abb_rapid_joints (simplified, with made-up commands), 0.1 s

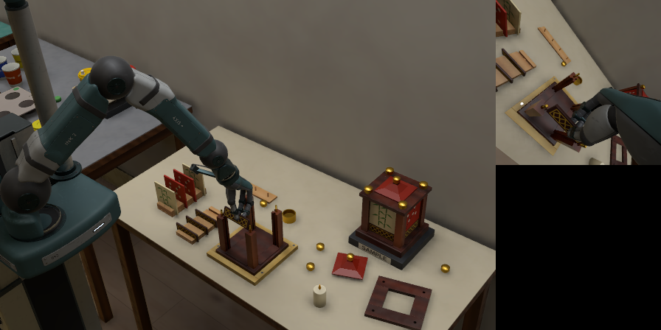R joints -63 42 107 9 -27, 297 467 190, 16 -30 -94, 7 95 -29, 3, tips 15 37 125, 24 54 126, 7 55 125. Torso joints 753. Base. Camera 1262 -512 1361, -55 59 -59, 76 65 -7
MoveAbsJ [-63.3,41.6,107.1,9.1,-27.3], v10, fine, tool0;
g_MoveTo 2.7;
Set_thumb [14.8,37.3,124.5];
Set_index [23.7,54.5,125.9];
Set_middle [6.7,55.4,125.1];
Set_torso [753.2];
Set_base [0.0,0.0,0.0];

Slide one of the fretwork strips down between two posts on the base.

MoveAbsJ [-63.4,42.2,106.0,10.6,-27.2], v60, fine, tool0;
g_MoveTo 0.0;
Set_thumb [15.9,41.5,123.3];
Set_index [23.2,51.7,125.1];
Set_middle [6.5,53.7,124.3];
Set_base [-0.1,0.0,0.0];
